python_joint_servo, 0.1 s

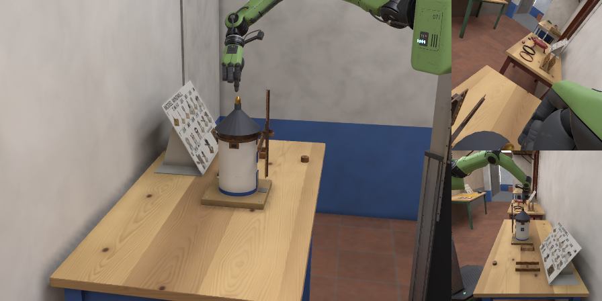R joints -44 116 76 48 82, 481 -462 1181, 2 8 -100, 68 73 8, 0, tips 21 44 80, 17 49 125, 6 43 74, -10 40 67. Torso joints 897. Base. Camera 1477 1161 1643, -48 -81 -34, -86 51 0
arm.servo_j([-0.769, 2.019, 1.332, 0.830, 1.427])
arm.gripper.move(0.000)
arm.move_thumb(0.021, 0.044, 0.080)
arm.move_index(0.017, 0.049, 0.125)
arm.move_middle(0.006, 0.043, 0.074)
arm.move_ring(-0.010, 0.040, 0.067)
torso.move(0.897)
base.move(0.000, 0.000, 0.000)

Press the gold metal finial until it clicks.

arm.servo_j([-0.774, 2.018, 1.335, 0.822, 1.423])
arm.move_index(0.017, 0.048, 0.125)
arm.move_middle(0.007, 0.044, 0.075)
torso.move(0.925)
